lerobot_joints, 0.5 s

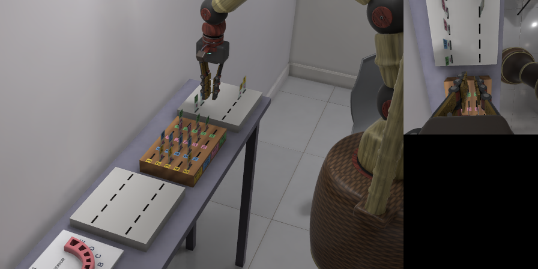R joints 0 20 31 84 0 45 73, 636 3 140, 0 0 -100, -95 -30 0, 16. Torso joints 282. Base. Camera -365 1246 1083, 52 -63 -57, -76 -65 3
{"j1.pos": -0.2, "j2.pos": 20.0, "j3.pos": 31.0, "j4.pos": 83.5, "j5.pos": 0.0, "j6.pos": 45.2, "j7.pos": 72.7, "grip.pos": 12, "t1.pos": 281.8, "forward.pos": 0.0, "left.pos": 0.0, "turn_left.pos": 0.0}

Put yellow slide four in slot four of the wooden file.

{"j1.pos": 13.2, "j2.pos": 24.9, "j3.pos": 29.2, "j4.pos": 78.2, "j5.pos": -0.1, "j6.pos": 47.4, "j7.pos": 59.9, "grip.pos": 12, "t1.pos": 281.8, "forward.pos": 0.0, "left.pos": 0.0, "turn_left.pos": 0.0}
